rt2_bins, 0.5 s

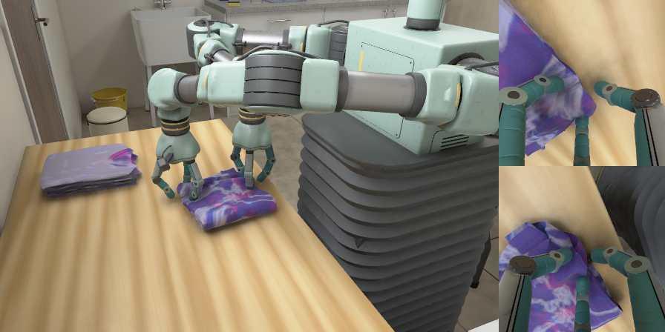R 336 -127 22, 1 1 -100, -50 87 0, 34, tips 0 -23 147, 19 11 147, -26 16 147. L 505 -138 20, 0 1 -100, 100 0 0, 42, tips 0 26 147, 30 -16 146, -24 -14 147. Base. Camera 637 631 509, -32 -81 -49, -93 36 0

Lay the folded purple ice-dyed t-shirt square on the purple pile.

0 131 128 128 128 128 128 220 128 135 128 122 125 127 126 130 128 126 128 128 128 128 128 199 128 121 128 128 128 128 133 131 128 128 128 128
